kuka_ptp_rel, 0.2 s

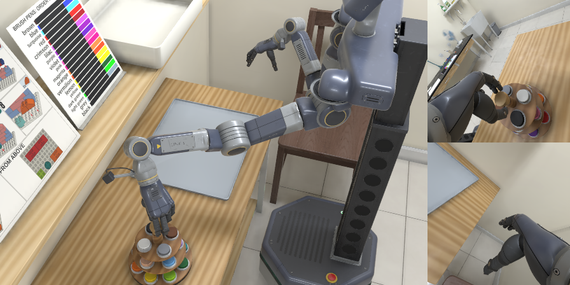R joints 6 12 33 119 16 -100 -33, 402 -341 118, 0 0 -100, 100 0 0, 96, tips 15 -12 123, 21 106 124, 4 106 125, -13 107 122, -28 104 102. L joints 28 76 26 27 -63 -103 91, 485 616 189, 0 0 -100, 75 -67 0, 42, tips 15 -18 124, 24 -75 126, 6 -76 125, -10 -40 66, -21 -39 59. Torso joints 557. Base. Camera 63 1384 1357, 22 -68 -70, -95 -31 0

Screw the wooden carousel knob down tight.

L: GRIP(34.9)
L: SET_thumb({thumb_x -0.3, thumb_y -3.8, thumb_z 0.0})
L: SET_index({index_x 0.0, index_y 5.2, index_z 0.0})
L: SET_middle({middle_x 0.0, middle_y 5.1, middle_z 0.0})
